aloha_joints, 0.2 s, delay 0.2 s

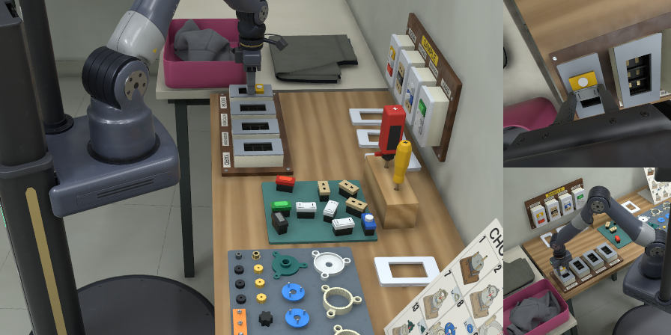R joints -26 51 83 0 47 50, 495 212 64, 0 0 -100, -41 -91 1, 43. Torso joints 533. Base. Camera -271 -1237 943, 38 72 -58, 89 -46 2
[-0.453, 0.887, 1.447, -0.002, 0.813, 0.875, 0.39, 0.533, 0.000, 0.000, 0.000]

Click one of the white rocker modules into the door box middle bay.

[-0.452, 0.884, 1.453, -0.003, 0.811, 0.875, 0.52, 0.532, 0.000, 0.000, 0.000]
